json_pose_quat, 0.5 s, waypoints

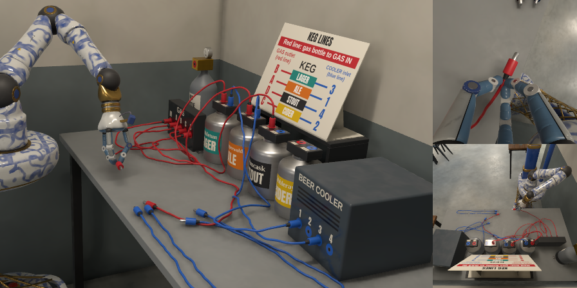R 364 -170 832, -3 -40 -92, -99 11 -1, 3, tips 0 -13 147, 4 5 147, -7 6 146. Base. Camera -151 -1742 1478, 46 83 -33, 88 -46 6
{"arm": {"position": [0.364, -0.170, 0.832], "rotation": [0.148, 0.651, -0.731, 0.140], "gripper": 0.003, "thumb": [0.000, -0.013, 0.147], "index": [0.004, 0.005, 0.147], "middle": [-0.007, 0.006, 0.146]}, "base": [0.000, 0.000, 0.000]}

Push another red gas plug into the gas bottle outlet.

{"arm": {"position": [0.364, -0.165, 0.852], "rotation": [0.151, 0.650, -0.732, 0.140], "gripper": 0.000, "thumb": [0.000, -0.007, 0.144], "index": [-0.001, -0.001, 0.143], "middle": [-0.004, 0.002, 0.144]}}
